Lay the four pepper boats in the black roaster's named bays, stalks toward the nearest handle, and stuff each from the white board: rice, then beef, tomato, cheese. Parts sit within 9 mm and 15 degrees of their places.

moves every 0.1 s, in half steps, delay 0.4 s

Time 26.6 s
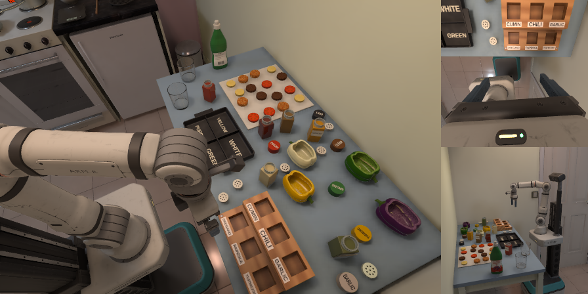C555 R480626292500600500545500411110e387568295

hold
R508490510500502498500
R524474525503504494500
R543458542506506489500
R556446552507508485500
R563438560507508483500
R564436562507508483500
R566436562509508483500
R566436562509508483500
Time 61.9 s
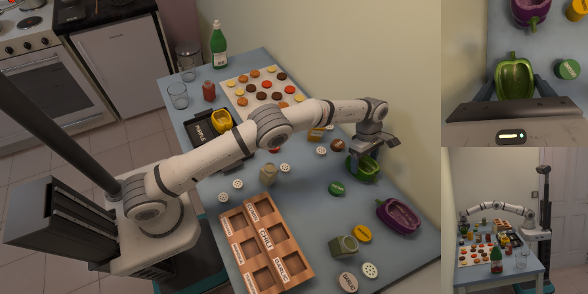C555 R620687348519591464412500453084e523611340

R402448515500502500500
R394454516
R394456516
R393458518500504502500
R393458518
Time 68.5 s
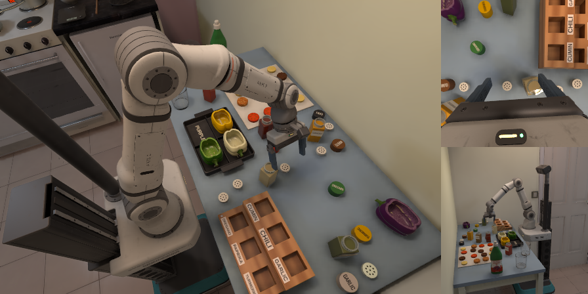C555 R548660341519592465411500454102e467553328

R603510457500496498500
R605510457500494500500
R605510457500494500500
R603512457
R603512457498496498500
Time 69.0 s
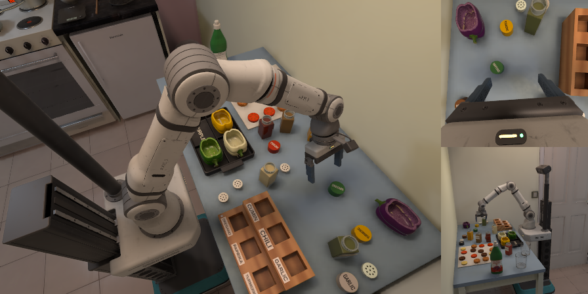C555 R575662330520592465413500450102e484561326

R603512457498494498500
R603512457500494498500
R603514457500494498500
R601514457
R585520464500496500500
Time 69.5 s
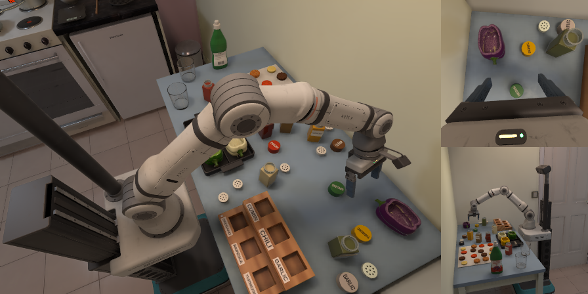C555 R601665318521591465415499447102e502574323

R566522473
R537516486500498498500
hold
hold
hold
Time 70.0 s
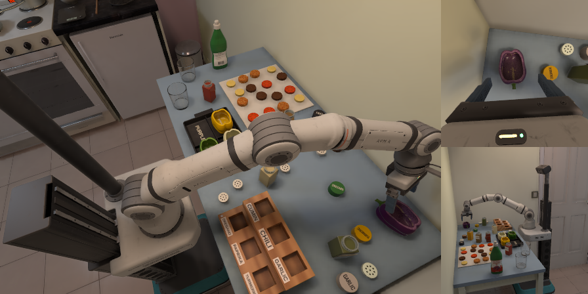C555 R626669308522592467418499443102e520596319

R500500500
hold
hold
R500526490
R503548482
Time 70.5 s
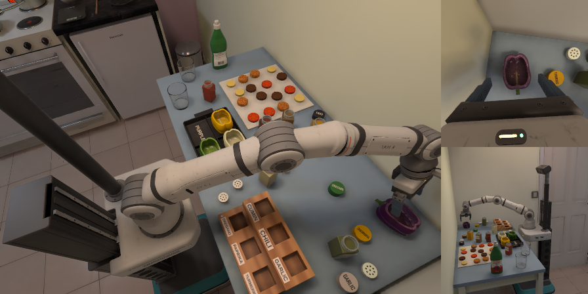C555 R629671307523591467418500443102e524602318

R503546482
R504526490
R504530490
R511542484500500500497
R511540484
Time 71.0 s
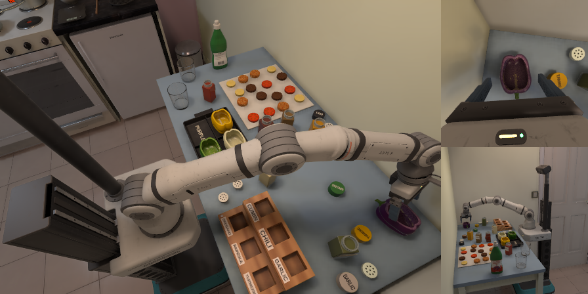C555 R629677304523591467418500443102e524604317

R508526489
hold
R500502500500500500497
R500500500
R498500500500500500497
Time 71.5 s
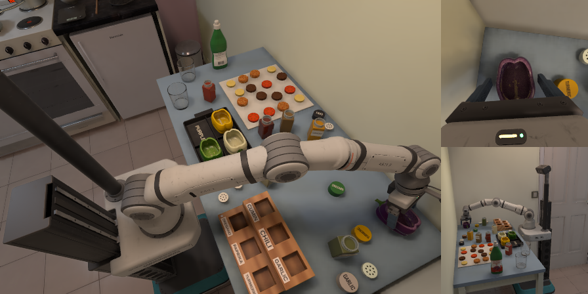C555 R631686301523592467418500443099e527610316

hold
R500498500500500500497
hold
R500500500500500500497
hold
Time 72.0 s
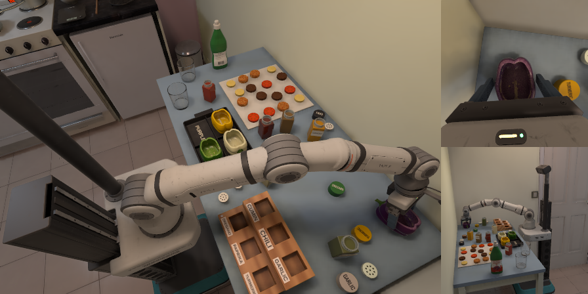C555 R631686301523591467418500443093e527611315

R500500500500500500497
R500500500
R500500500500500500497
hold
hold
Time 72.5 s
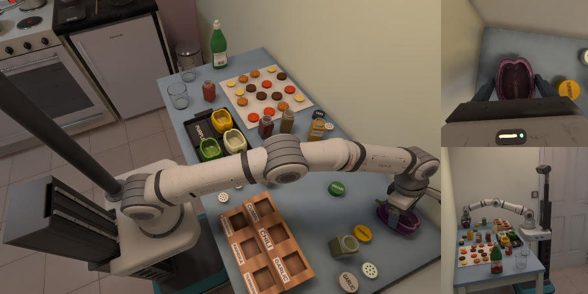C555 R631686301523591467418500443084e527611315

R498498500500500500496
R498498500500500500508
hold
hold
hold
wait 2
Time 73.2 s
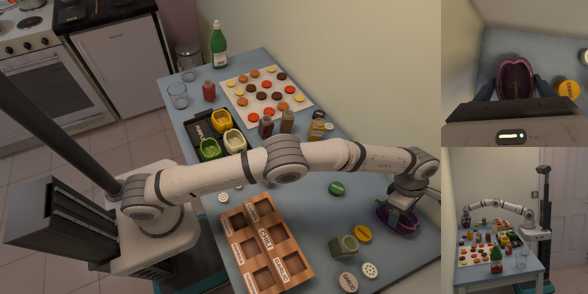C555 R631687301523592467418500443083e527611315

hold
R500498502
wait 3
R498478500
R496458501
R475442514
R452442528
R427446544498502500500
R412456552500504500500
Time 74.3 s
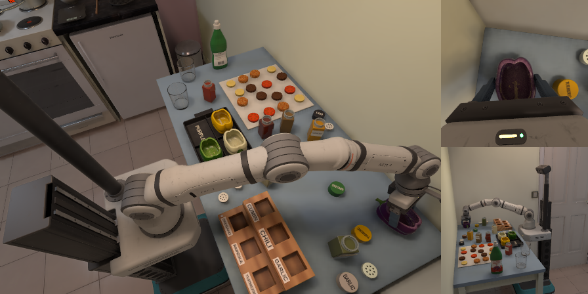C555 R631684301523591467418500443083e527610316

R405462557500504500500
R405464555500504500500
R405464555500504502500
R405464557500504502500
R405464557500504502500
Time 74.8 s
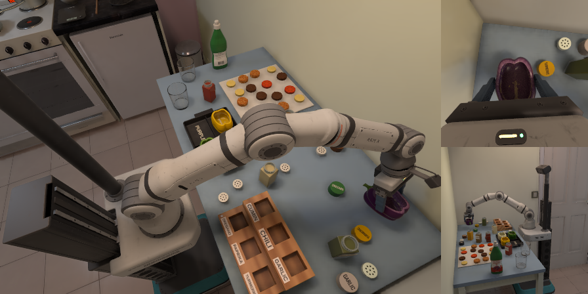C555 R616671311523591466417500444083e516590319

R405464557500504500500
R407466557502504500500
R407466557502504500500
R405466557500504502500
R405466558500504502500
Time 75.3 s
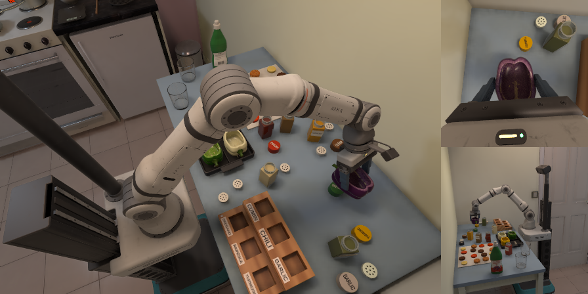C555 R591662325522591465415500447083e498571325

R407466559500504502500
R407468559500504500500
R405472558500504500500
R403478558500504502500
R405486558502504502500
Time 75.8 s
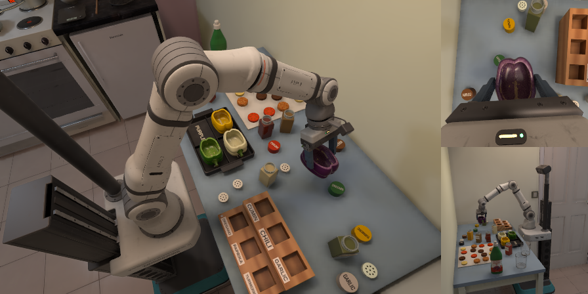C555 R567654340521591465414500450083e479559328

R404496560502504502500
R402500560500504500500
R402504560500504500500
R402510560500504500500
R404516560502504502500
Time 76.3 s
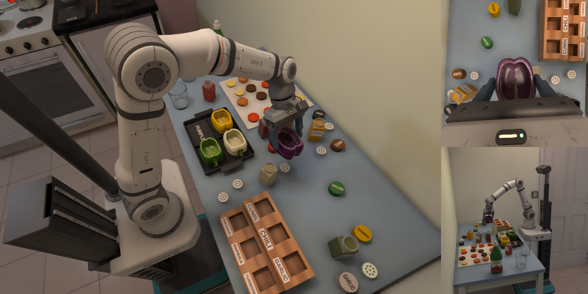C555 R542648355520591464412500452083e463552329

R404520560500504502500
R404522560500504502500
R404522560500504500500
R404522560502504500500
R404522560502504502500
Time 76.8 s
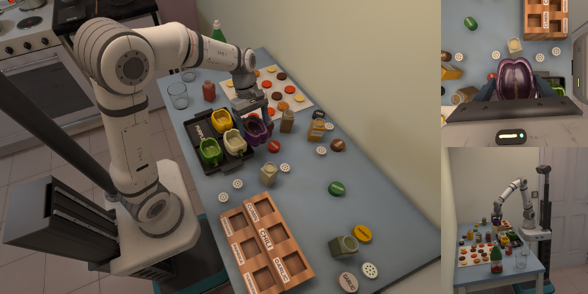C555 R514651371518591463410500456083e452550332

R404522560500504502500
R404524562500504502500
R404526562502504500500
R407532559502504500500
R411542556500504502500
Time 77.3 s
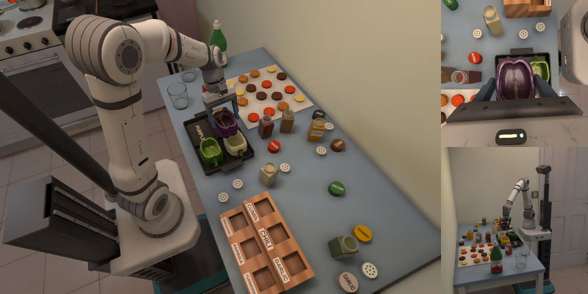C555 R492657385517591463409500458083e447550337

R434552543
R458556529
R481538513502502500500
hold
R500500502
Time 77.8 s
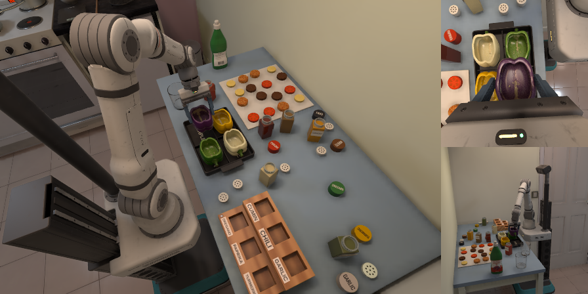C555 R468665399516591462408500461083e443554348

hold
hold
hold
hold
R500524498
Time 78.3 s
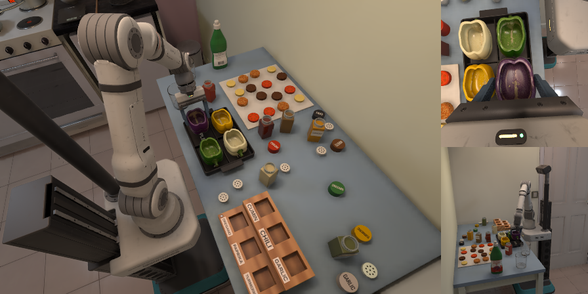C555 R464672401516591462408500462083e442556354

R501548496
R503558496
R502550500
R500538500
R498526500
hold
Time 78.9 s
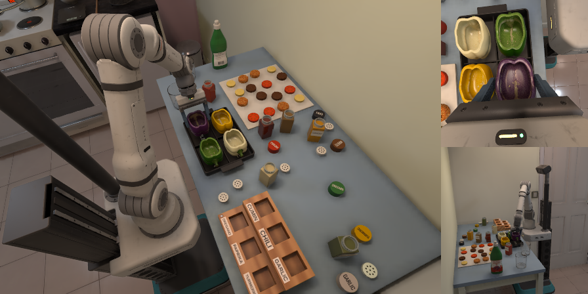C555 R464676401516591462407500462083e442558357

R500502500500500500510
R500502500
hold
hold
hold
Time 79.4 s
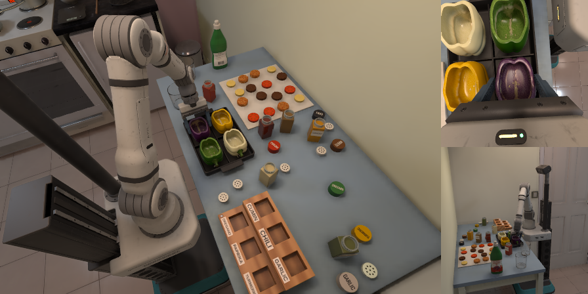C555 R464685401516591462408500462083e444561363

hold
hold
hold
hold
hold
R500462500
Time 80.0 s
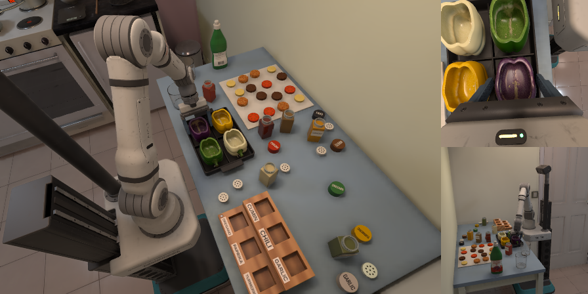C555 R464686401516591462408500462093e444562363

R503430496
R520426481504488503500
R539450464507476505500
R551466452509466506500
R556474447509462506500
R556478445509462506500
R556480447509462508497
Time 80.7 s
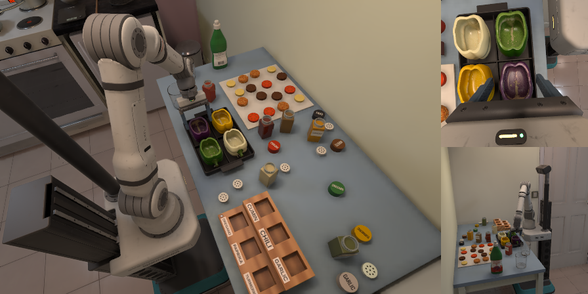C555 R466675400516592464409500459093e443557355

R556480447509462508496
R554480446509462508500
R554480446508462510497
R554480446506462511500
R554482446504462511497
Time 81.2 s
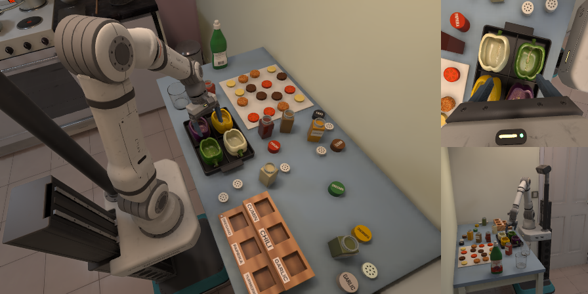C555 R480668387520595478426500432093e443549335

R554484446505462509500
R552484444504460511497
R552484444504460511500
R552486444502460511497
R552488446502462511500
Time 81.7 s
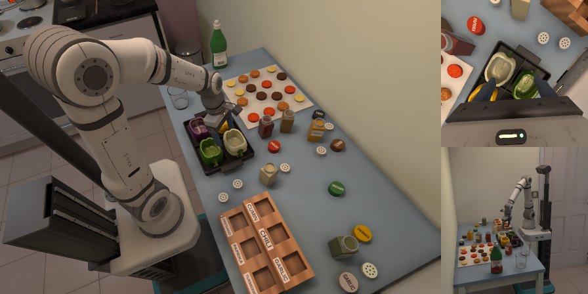C555 R494663373516598491453500412083e441546320

R552488444500462512497
R550488444500462512500
R545490451498466510497
R535492461499472508500
R520496477499484504497
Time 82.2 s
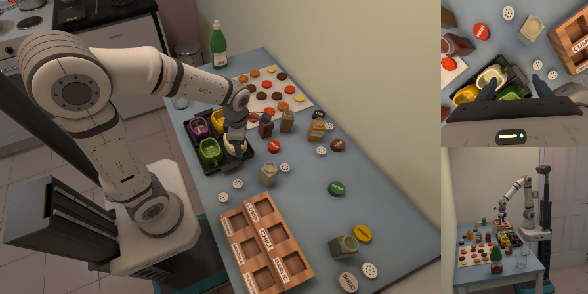C555 R508659358508600499486501401077e441546315

R508498491
R500500500498498500497
hold
R500500500500500500497
hold
